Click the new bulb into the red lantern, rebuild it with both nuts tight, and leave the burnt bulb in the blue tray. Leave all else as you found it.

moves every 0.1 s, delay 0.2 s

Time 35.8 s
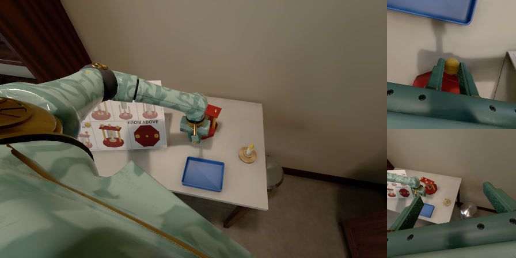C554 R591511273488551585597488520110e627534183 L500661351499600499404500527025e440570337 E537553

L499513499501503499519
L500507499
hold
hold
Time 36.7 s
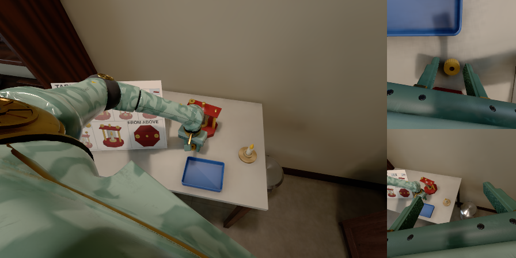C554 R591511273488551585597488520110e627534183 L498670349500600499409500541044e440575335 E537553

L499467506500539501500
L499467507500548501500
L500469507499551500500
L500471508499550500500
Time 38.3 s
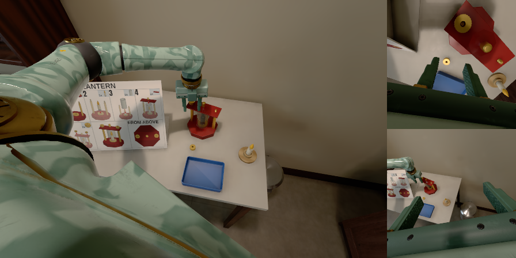C554 R591511273488551586597488520110e627534183 L498627370500600499600500496044e434556341 E537553

L499493526500550500500
L499495525500546500500
L500496521501539500500
L499498512501522500500
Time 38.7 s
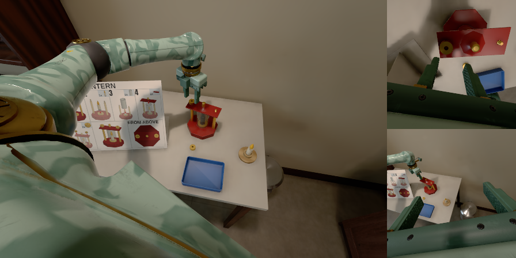C554 R591511273488551585597488520110e627534183 L497624382500600498570499428044e438557342 E537553

L499499504501507500500
hold
hold
L500507499
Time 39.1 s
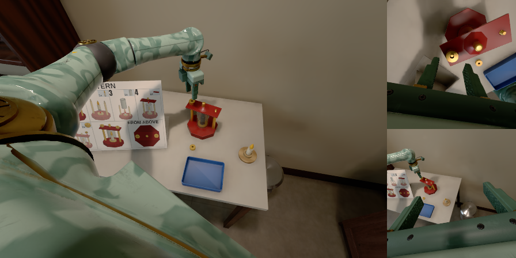C554 R591511273488551585597488520110e627534183 L497623386500600499547499412044e442557342 E537553

L500515499
L500518499e503505499
L500518500
L500516500
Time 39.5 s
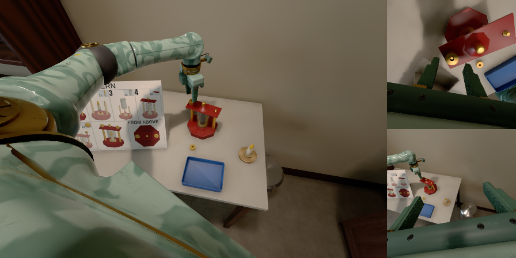C554 R591511273488551585597488520110e627534183 L497627386500600499547500412044e442559342 E537553

L500514499
L500508500
L500502500
hold
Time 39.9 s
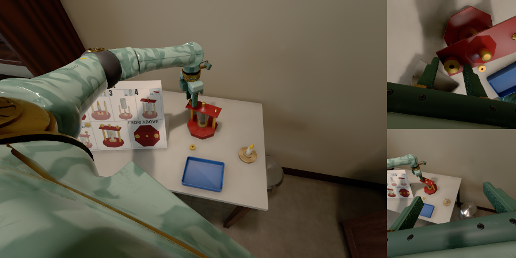C554 R591511273488551585597488520110e627534183 L497634386500600499547500412044e444561341 E537553

L500499499500500500460
L500500499500500500460
L500500500500500500474
hold
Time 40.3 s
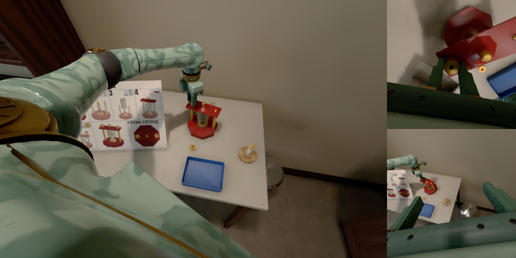C554 R591511273488551585597488520110e627534183 L497634386500600499547500412026e444562341 E537553

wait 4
L500500500500477500500
L500500500500454500500
L500499500500446500500
L500499500500446500500
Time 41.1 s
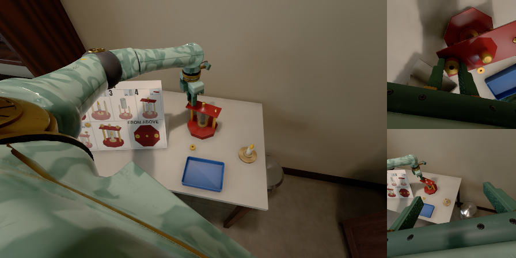C554 R591511273488551585597488520110e627534183 L498634386500600499559500419026e444562342 E537553

L500499500500445500500e500494502
L499499501500446500500
L499499501500446500500
L499499501500445500500
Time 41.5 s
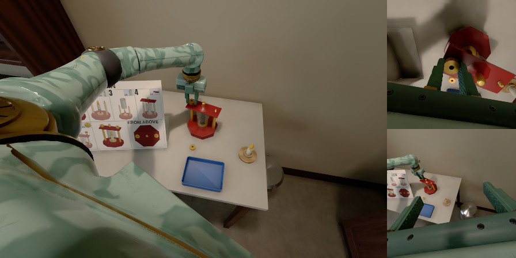C554 R591511273488551585597488520110e627534183 L498634386500600499599500489026e444560342 E537553

L499499501500445500500
L499499501500445500500
L498499500500446501500e500495501
L498499500500446501500
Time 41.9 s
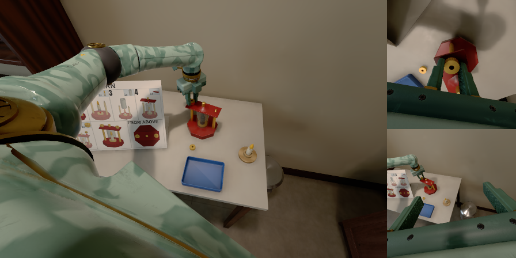C554 R591511273488551586597488520110e627534183 L498634386500600499574500567026e444559342 E537553

L498499500500446501500
L498499500500446500500
L498499500500445500500e501494502
L498499500500445501500
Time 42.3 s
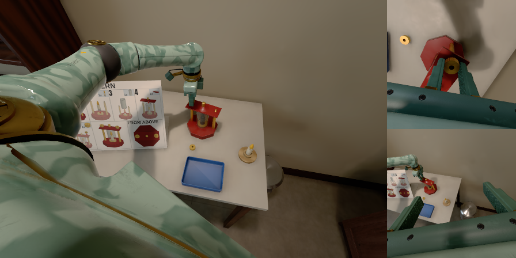C554 R591511273488551585597488520110e627534183 L498634386500600499501501600026e444558343 E537553

L498499500500446501500
L498499499500446500500
L498499499500445500500
L499499499500446500500
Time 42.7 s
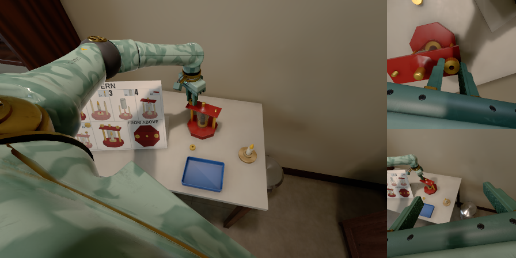C554 R591511273488551585597488520110e627534183 L498634386500600499426501568026e445556343 E537553

L499499499500446500500e501493502
L499499499500445500500
L499499499500445500500
L499499499500446500500
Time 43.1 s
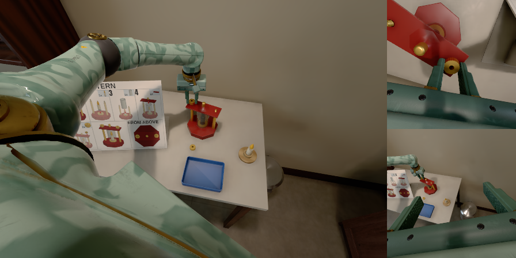C554 R591511273488551585597488520110e627534183 L498634386500600499400500491026e445554344 E537553

L499499499500446500500
L500499499500450500510
L500499500500468500508
hold
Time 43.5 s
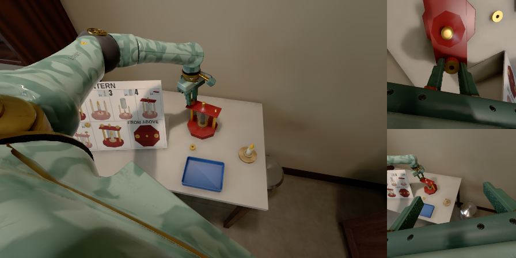C554 R591511273488551585597488520110e627534183 L497634386500600499440500420026e445552344 E537553

hold
L500499499500504500500
L500499499500523500500e500499500
L499500500500544500500
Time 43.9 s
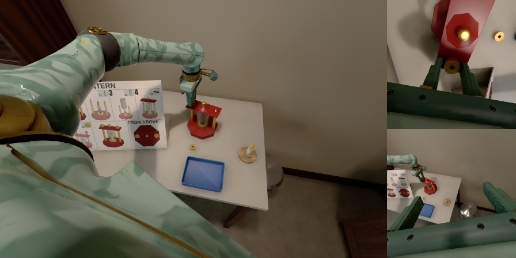C554 R591511273488551585597488520110e627534183 L497634386500600499465499406034e446552344 E537553

L500500500500553500500
L500500499500554500500
L499500500500555500500
L499500500500555500500
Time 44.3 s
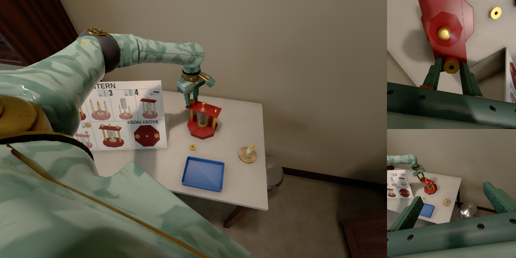C554 R591511273488551585597488520110e627534183 L498634386500600499421500439034e445553344 E537553

L500500499500554500500e500501500
L500499500500554500500
L500499500500555500500
L500500500500554500500
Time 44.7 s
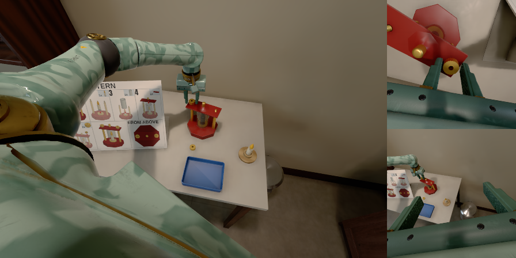C554 R591511273488551585597488520110e627534183 L497634386500600499402500518034e445554344 E537553

L499500499500554500500
L499500499500555500500
L500500500500555500500
L500499500500554500500
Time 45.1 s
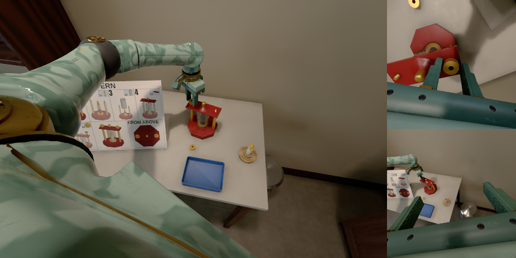C554 R591511273488551585597488520110e627534183 L497634386500600499447501585034e444556343 E537553

L500499500500554500500e500500500
L500500499501554500500
L500500500501555500500
L499500500500555500500
